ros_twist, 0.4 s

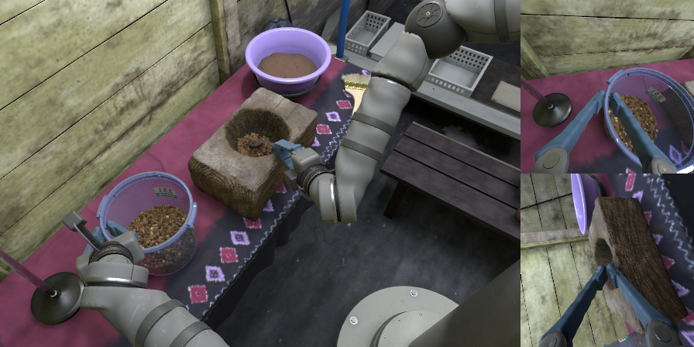R 574 -75 144, 75 -52 -41, -38 17 -91, 0. L 763 298 159, 70 -35 -61, -45 -89 0, 9. Camera 306 434 850, 31 -49 -81, -85 -52 -2

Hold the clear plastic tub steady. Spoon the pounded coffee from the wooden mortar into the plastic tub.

right_twist: {linear: {x: 0.003, y: 0.005, z: -0.003}, angular: {x: -0.18, y: -0.37, z: -0.01}}
right_gripper: {position: 0.000}
left_twist: {linear: {x: 0.000, y: 0.000, z: 0.000}, angular: {x: 0.00, y: 0.00, z: 0.00}}
left_gripper: {position: 0.000}
